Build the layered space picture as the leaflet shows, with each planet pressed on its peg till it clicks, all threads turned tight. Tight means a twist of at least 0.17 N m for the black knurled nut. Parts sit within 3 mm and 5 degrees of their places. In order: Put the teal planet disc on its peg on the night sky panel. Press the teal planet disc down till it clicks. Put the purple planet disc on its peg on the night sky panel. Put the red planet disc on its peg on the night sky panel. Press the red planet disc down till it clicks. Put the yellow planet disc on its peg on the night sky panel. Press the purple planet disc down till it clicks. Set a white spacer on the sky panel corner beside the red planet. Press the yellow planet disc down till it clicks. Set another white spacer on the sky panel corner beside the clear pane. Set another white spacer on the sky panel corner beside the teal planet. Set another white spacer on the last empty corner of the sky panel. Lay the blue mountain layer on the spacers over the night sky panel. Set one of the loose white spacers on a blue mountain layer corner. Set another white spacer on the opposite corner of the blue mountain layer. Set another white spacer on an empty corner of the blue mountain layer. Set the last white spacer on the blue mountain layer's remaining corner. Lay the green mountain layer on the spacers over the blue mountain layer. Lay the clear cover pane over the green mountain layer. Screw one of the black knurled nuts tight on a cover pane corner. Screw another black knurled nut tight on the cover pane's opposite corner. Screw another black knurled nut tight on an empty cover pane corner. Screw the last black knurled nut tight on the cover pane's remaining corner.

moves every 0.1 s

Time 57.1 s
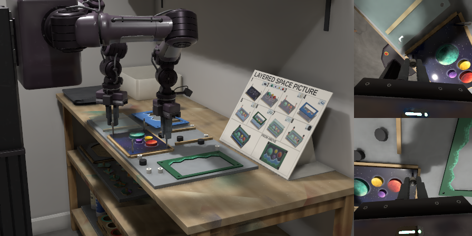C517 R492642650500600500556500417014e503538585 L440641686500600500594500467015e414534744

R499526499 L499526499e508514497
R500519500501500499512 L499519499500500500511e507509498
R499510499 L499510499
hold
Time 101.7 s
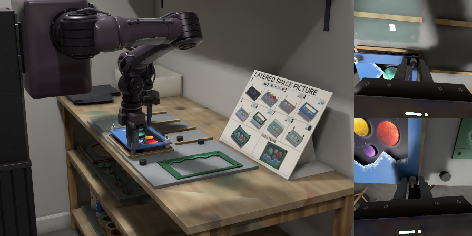C517 R463644637500600500554500416026e505540588 L469644700500600500591500542026e409540725

R500485499500501500507 L496485506
R500478498500502500500 L493480512
R501476496500505500500 L490478519
R507484491500515500500 L486485527
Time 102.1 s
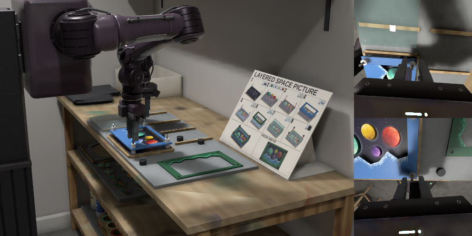C517 R464636636500600500550500414027e507535585 L467636706500600500591500542026e402537726

R513493485500526500500 L483494534
R520498479500535500500 L481498540
R527500472500541500500e514502464 L479499542
R533500465500543500500 L478499543
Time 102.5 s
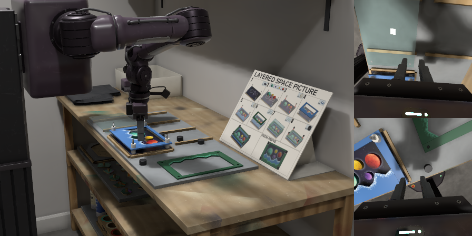C517 R473634628500600500502500400033e512536573 L459635723500600499591500542026e390537727

R537500461500543500500 L478499543
R537500461500543500500 L480499540
R534499464500542500500 L482499536
R528499470500541500500 L485499530
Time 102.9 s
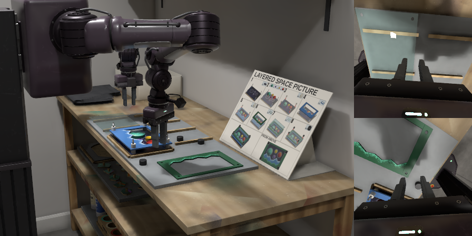C517 R489634611500600500440500420033e516538549 L450634741500600499591500542026e383538726

R522500477500538500500e498502471 L488499523
R514500485500529500500e498500483 L492499515
R508500490500518500500 L495499508e502497500
R504500495500508500500 L498499503
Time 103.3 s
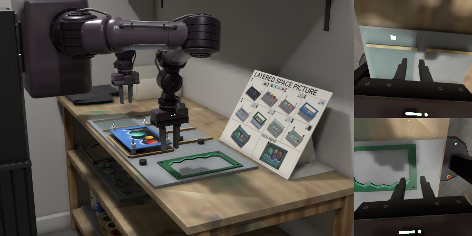C517 R496634604500600500411500454033e515538538 L446635749500600499591500542026e381538726

R501500498500503500500
hold
R499499499
R499501499
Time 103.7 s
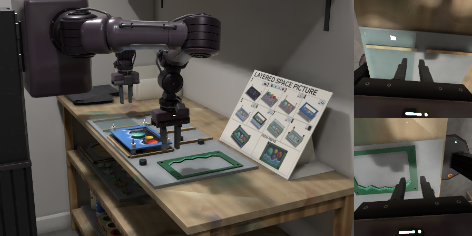C517 R496634604500600500410500456033e515538538 L446634749500600500591500542026e382538726

R499514499
R499529499
R499532499
R499528499
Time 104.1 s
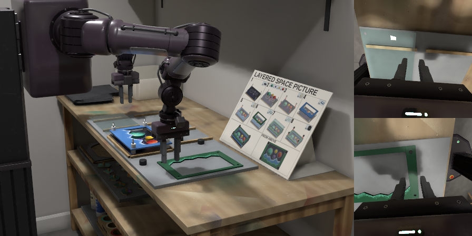C517 R496646604500600500410500456033e515544540 L446634749500600500591500542026e382538726

R499523499
R500517498500500500467
R499508498
R500502499
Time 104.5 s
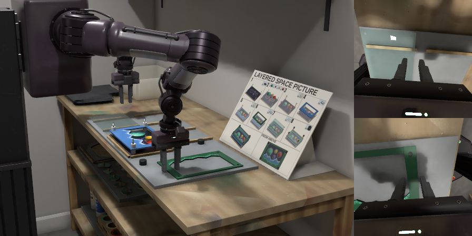C517 R496652604500600500410500456033e515548541 L446634749500600500591500542026e382538726

hold
hold
hold
R499498500
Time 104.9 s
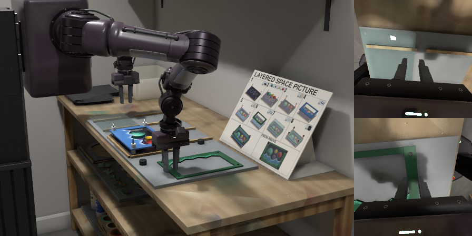C517 R496652604500600500410500456023e515548541 L446634749500600500591500542026e382538726

R498492501500496500500
R497484504500491499500
R495471510500484499500e503482511
R492462515500478500500e503475516
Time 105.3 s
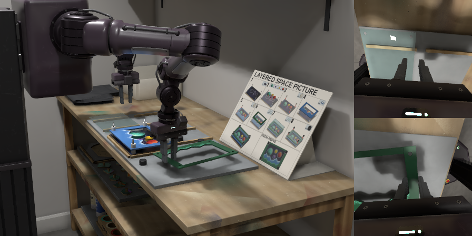C517 R494643608500600500420500440023e515544544 L446634749500600500591500542026e382538726

R490466520500475500500 L499499499
R488475525500474500500
R486487529500474500500
R485496531500473500500
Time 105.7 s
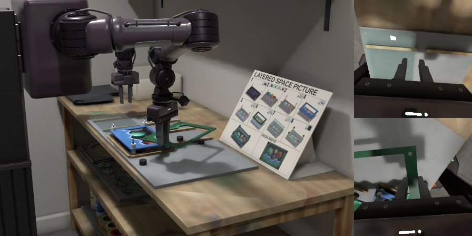C517 R489634620500600499450499413023e516537555 L446634749500600500591500542026e381538726

R485499532501473500500
R485499532501474500500
R485499532501474500500
R485500532501474500500e487495538
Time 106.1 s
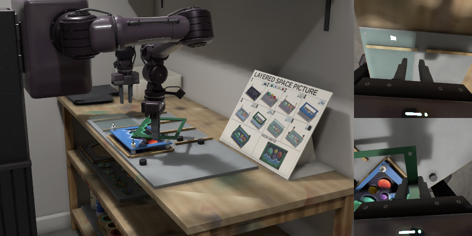C517 R483634633500600499484499401023e512536572 L446635749500600500591500542026e381538726

R485500529501473500500
R487499526501473500500
R490499521501475500500
R492499517501477500500
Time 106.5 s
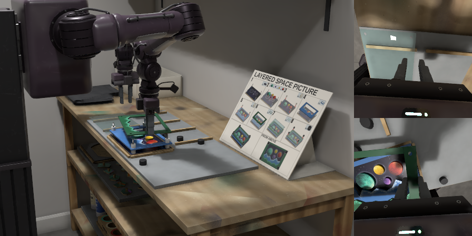C517 R477634646500600500529500404023e507534585 L446635750500600500591500542026e381538726

R494499511501482500500
R496499505500489500500
R498499501500495500500
hold
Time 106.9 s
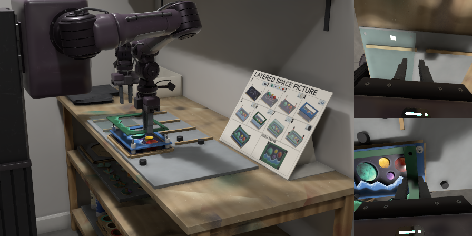C517 R476634649500600500543500410023e505533589 L446634749500600500591500542026e381538726

hold
R504501493
R507503488
R506503488
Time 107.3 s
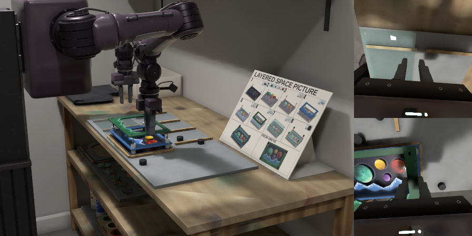C517 R478635646500600500543500410023e506533586 L446635750500600500591500542026e381538726

R504502491
R502503495
R500504498
R499504499
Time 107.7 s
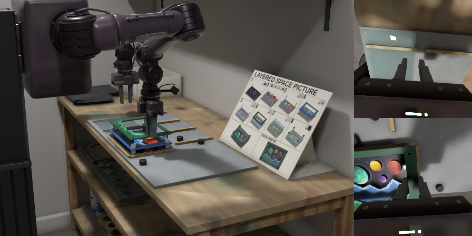C517 R479637644500600500543500410023e507534585 L446635749500600500591500542026e381538726

R499505499
R500506498
R500507498
R500507499
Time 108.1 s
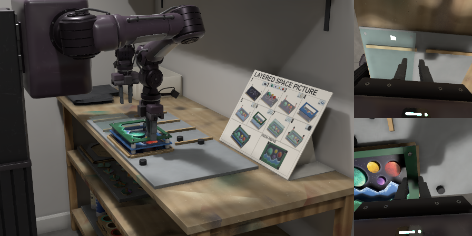C517 R479640644500600500543500410023e507536585 L446634749500600500591500542026e381538726

R499506499
hold
hold
R499501499 L500499495501503500500
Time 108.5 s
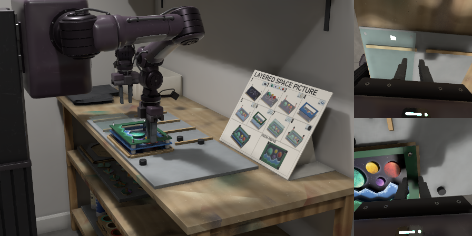C517 R479641644500600500543500410023e507537585 L446635749500600500591500542026e381538726

R499502499500500500510 L502499490501506500500
L505499483500511500500
L507499476500516500500
L508499470500518500500e506497500
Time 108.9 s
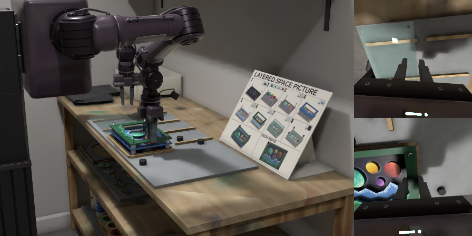C517 R479641644500600500543500410030e507537586 L449635741500600500597500523026e382538726

L509499467500518500500e508496501
L509498469500518500500e509497501
L506499472500517500500e508498501
L504499480500513500500
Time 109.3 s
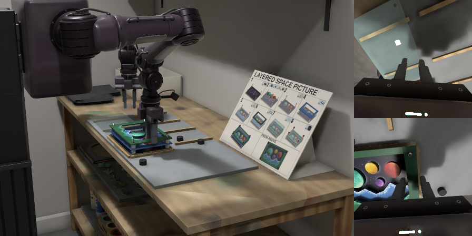C517 R479642644500600500543500410033e507537586 L452634729500600501600500497026e384537726

R500497499501500500493 L503499488499508500500
R500493499 L501499494499504500500
R501487499500501500500
R506483500500503500500
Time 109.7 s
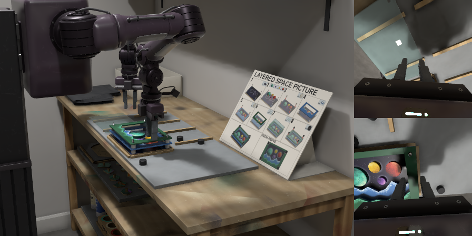C517 R479638645500600500542500409033e507535585 L453635727500600500600500491026e385537726

R512483502500506500500
R522489504500510500500
R530496507500513500500e501498498
R540499509500514500500e500500500
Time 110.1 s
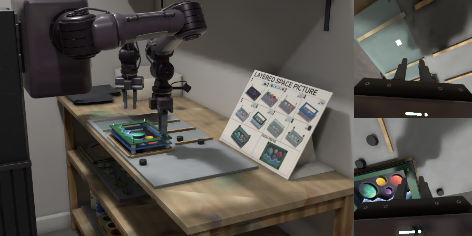C517 R489634647500600500529500404026e508533583 L453634727500600500600500492026e385537726

R547500511500514500500e498502504
R548500511500514500500
R545499511500513499500
R537499509500513499500
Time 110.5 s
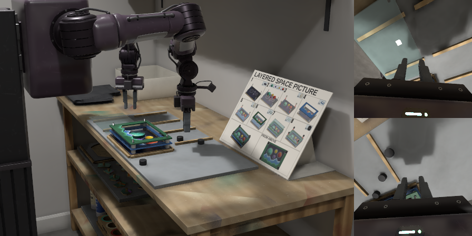C517 R512634653500600499505500400026e507534585 L453635727500600500600500492026e385537726

R528499506501512499500
R519499503501509500500
R512499501500506500500
hold
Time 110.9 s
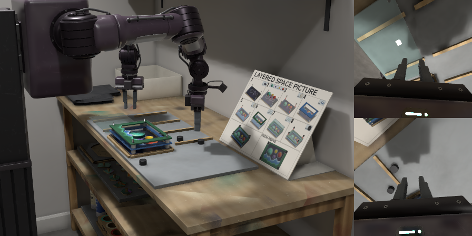C517 R519634655500600500493500400026e506536587 L453634727500600500600500492026e385537726

hold
hold
hold
hold
B501503507
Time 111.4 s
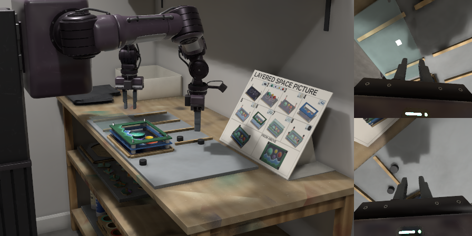C517 R519634655500600500493500400026e506536587 L453634727500600500600500492026e385537726

B502509520
R499499500 B504517535
B505523548
B506527558
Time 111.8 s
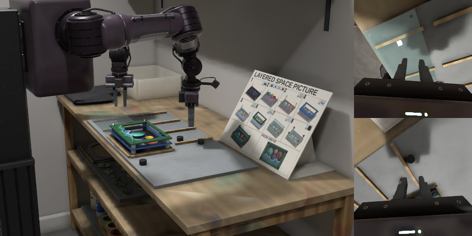C517 R512634672500600500503500400026e504536604 L439634737500600500600500501026e370537731

B507530565
B507533569
B507533571
B506532570
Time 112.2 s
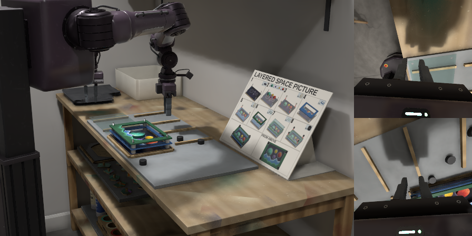C517 R488634708500600500524500403026e496536640 L403635757500600499597500522026e338537735

B506530565
R500499497501501500500 B505526557
B505521546
B504516534
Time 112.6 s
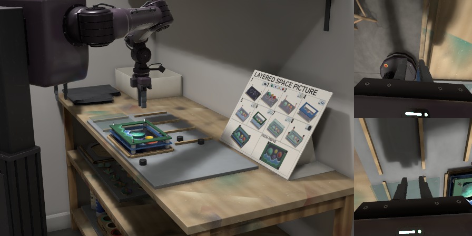C517 R463634734500600500540500408026e484536667 L370635766500600499592500539026e311537733

B502509520
hold
hold
hold
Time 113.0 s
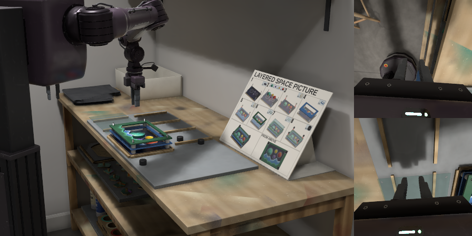C517 R458634738500600500543500410026e481536672 L364634767500600500590500543026e305537732

hold
hold
hold
hold
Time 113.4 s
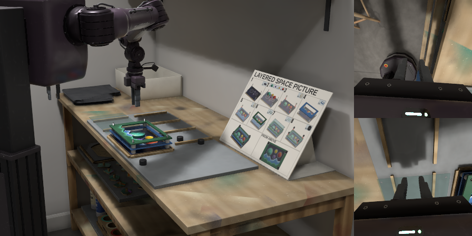C517 R458634738500600500543500410026e480536672 L364635767500600499590500543026e306537732

hold
hold
R501499498
L501499498500501500500
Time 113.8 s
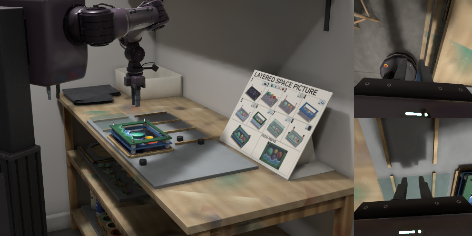C517 R458634738500600500543500410026e480536672 L364634767500600500590500543026e306537732

L503499496500505500500
L507499492500510500500
L513499486500517500500
L520499480500522500500
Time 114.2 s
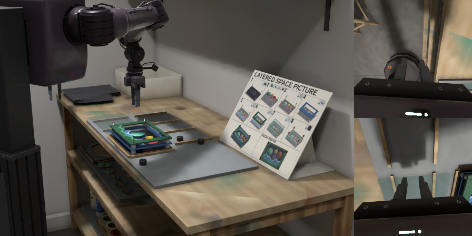C517 R458634738500600500543500410026e480536672 L368635764500600499596500528026e307537733

L526499474500525500500
L531499469501527500500
L536499465501527500500e527495515
L538499463500526500500e534493517
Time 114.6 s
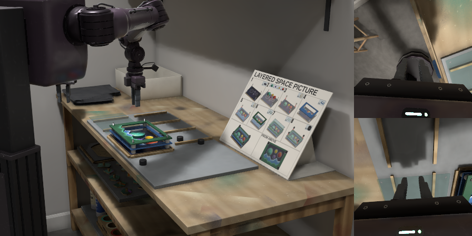C517 R458634738500600500543500410026e480536672 L381635751500600500599500488026e315535738

L539498463500526500500
L538499462500527500500
L538499462499527500500
L538499463499526500500
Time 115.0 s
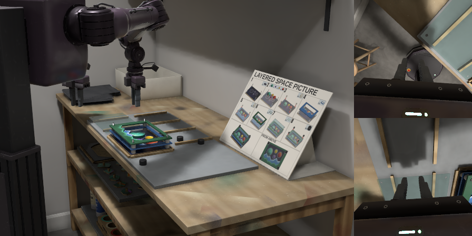C517 R458634738500600500543500410026e480536672 L396634737499600500588501453026e333534745

L536499466500527499500e545498507
L531499469500527499500e543496503
L525499475500525500500
L519499481500522500500
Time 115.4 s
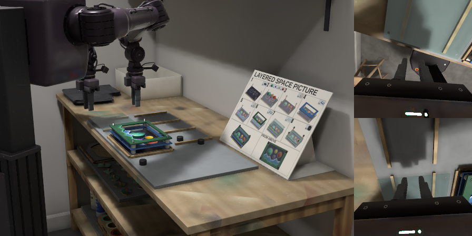C517 R458634738500600500543500410026e480536672 L412634722500600500558501419026e352532746

L512500487500516499500
L507500492500510499500
hold
hold
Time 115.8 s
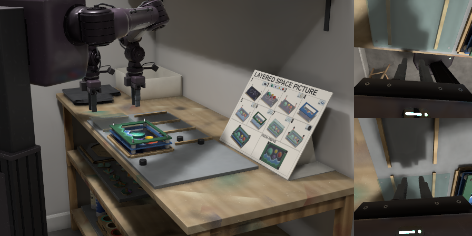C517 R458634738500600500543500410026e480536672 L416634718500600500543500410026e357532746

L500499499
hold
R499503498 L500503499
R498515498499500501500 L500515499500500499500
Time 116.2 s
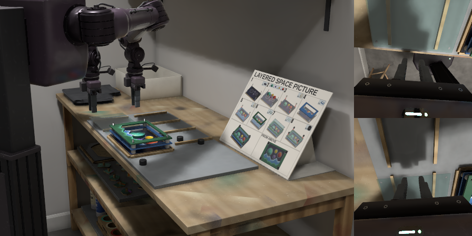C517 R458636738500600500543500410026e480536672 L416636718501600500544500410026e356533746

R497526498499500502500 L500525499501500498500
R497530499499500502500 L500528500
R498527499 L500526499
R499521498500500501500 L500521498
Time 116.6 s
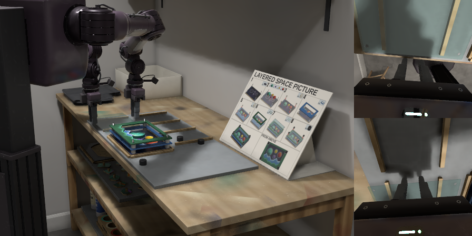C517 R456649738497600498543499410026e476545674 L416648718502600501544500410026e358540746

R499513498 L500513498
R499506497 L502505500
R497501496 L504501501
R495499496 L505499501
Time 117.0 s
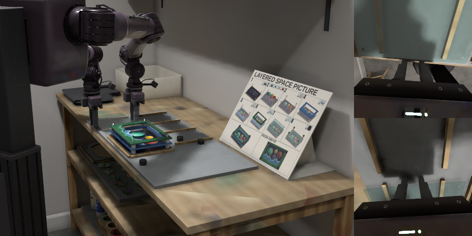C517 R456651737497600499543500410026e476547674 L417651719502600501544500410026e359542746

R494497496 L506497501
R494490496 L506490502501500499500
R494481496 L506480502
R493470496 L506468501
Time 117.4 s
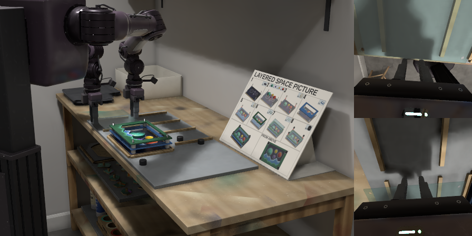C517 R456646737498600499543500410026e477544674 L417646719501600500543500410026e359540746

R494464494 L507462499e496477500
R496470491 L508468496
R498481487 L510479493
R501491483 L513489488
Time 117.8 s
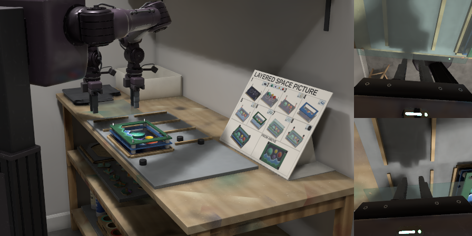C517 R457635734499600500543500410026e482537671 L418635716501600501543500410026e359533746

R504497478 L516495483
R506499471 L519497477
R508499466e523496481 L521497472
R510499464e523494479 L522497469
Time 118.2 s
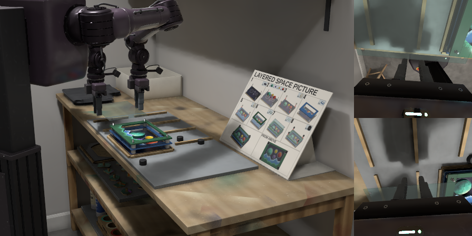C517 R463634723499600500543500410026e492535663 L424635705500600500543500410026e369534744

R510500463 L522497469
R510500463 L522497469
R510500463 L523498469501500497500
R510500463 L523498469
